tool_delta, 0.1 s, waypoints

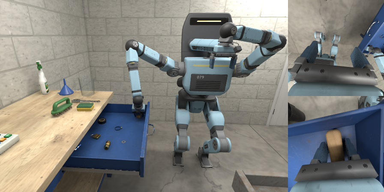R -36 591 1149, 4 88 47, 100 0 -8, 50. L 411 154 852, 0 100 0, -100 0 7, 94. Camera 616, 0 35 93, 100 0 0

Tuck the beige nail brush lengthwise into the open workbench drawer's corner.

R513494477501500499500 L500500500
